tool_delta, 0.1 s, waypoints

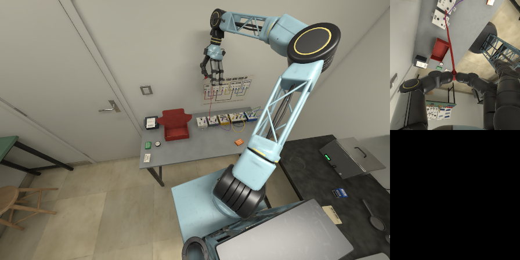R 79 462 765, -19 95 -26, 58 -10 -81, 4, tips 0 -16 159, 30 94 177, 0 11 161, -30 95 176. Camera 1026, 0 80 60, 100 0 0

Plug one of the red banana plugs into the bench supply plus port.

R490502450501493502496t500517489i500500500m500474481r500499501
